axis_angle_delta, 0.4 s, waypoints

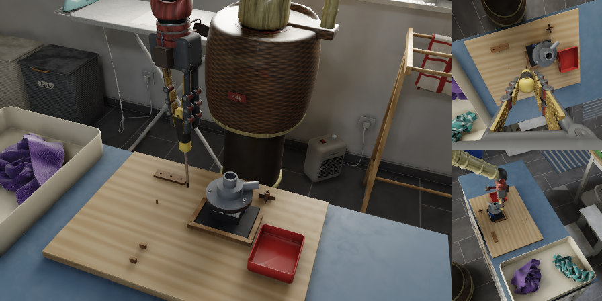R 635 63 283, 3 10 -99, 12 99 10, 31. Camera 1292 459 759, -74 -33 -59, -44 90 4

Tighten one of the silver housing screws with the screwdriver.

position: -1.5 1.7 3.3; rotation: -0.06 -0.08 0.99 49.7; gripper: 0.0
